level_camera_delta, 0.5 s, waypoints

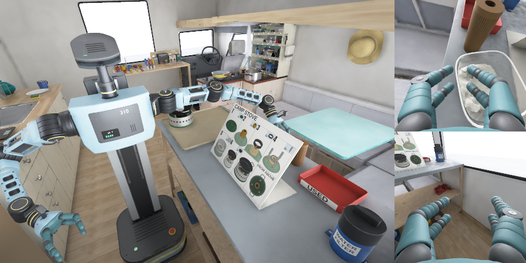R -445 587 359, 91 26 -31, -32 0 -95, 74, tips 18 -27 131, 19 63 131, -19 63 131, -19 -27 131. L 427 572 854, 29 70 -65, -85 -12 -52, 23, tips 19 19 131, 19 -20 131, -19 -20 131, -19 20 131. Base. Camera 637, -3 51 86, 100 6 0

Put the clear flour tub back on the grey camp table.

R500500500500500500501t500500500i500500500m500500500r500500500 L430365596500500500499t500500500i500500500m500500500r500500499 B500500500
